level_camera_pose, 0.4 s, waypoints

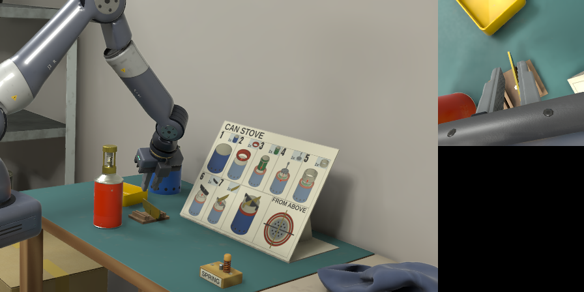R -150 474 1703, -25 84 47, 88 0 47, 19. Camera 558, 1 21 98, 100 -6 0
R462619676475584547588500547019

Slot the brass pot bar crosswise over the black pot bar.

R462630676475584547588500547019
